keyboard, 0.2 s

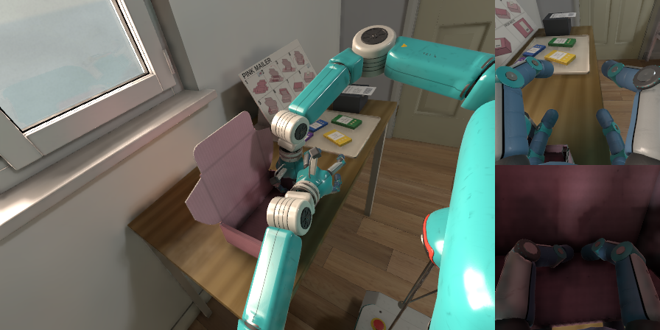R 29 515 503, -6 100 0, -18 -1 98, 12, tips 0 -14 119, 14 0 120, 0 11 119, -11 0 119. L 124 414 474, 55 18 82, 69 -65 -32, 67, tips 0 40 123, 39 0 123, 0 -40 123, -40 0 123. Base. Camera 1273, -13 61 78, 98 20 0

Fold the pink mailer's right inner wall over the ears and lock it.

R> d1 w2 k2 j2 x12 index -1 0 -1 L> x1
